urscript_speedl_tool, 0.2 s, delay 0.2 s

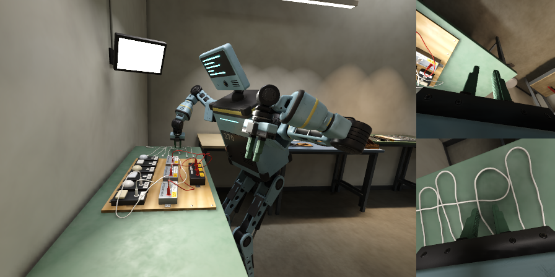R -224 418 1596, -3 92 39, 100 1 5, 27. L 161 199 668, -17 98 -11, 54 0 -84, 27. Base. Camera 443, 1 21 98, 100 -5 0

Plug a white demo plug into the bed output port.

speedl(in_tool([0.029, 0.011, -0.077, -0.44, 0.18, 0.96]), a=5) # right
rq_move(193) # right
speedl(in_tool([0.000, 0.000, 0.000, 0.00, 0.00, 0.00]), a=5) # left
rq_move(193) # left
set_base([0.000, 0.000, 0.00])
